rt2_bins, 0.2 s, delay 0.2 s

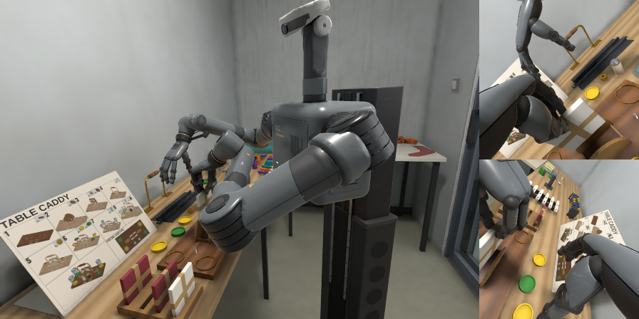R 439 -347 236, 0 0 -100, 71 71 0, 96, tips 17 -12 122, 29 106 124, 6 107 125, -18 107 121. L 360 -225 208, 11 -6 -99, -74 66 -12, 7, tips 17 -35 123, 25 -60 124, 6 -58 125, -14 -43 56. Base. Camera 419 607 545, -23 -94 -27, -97 25 -6

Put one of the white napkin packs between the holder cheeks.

0 128 128 128 128 128 128 0 128 128 128 128 128 128 128 128 128 128 128 128 130 126 113 128 128 128 255 128 128 128 128 128 128 128 128 128 128 128 128 128 128 128
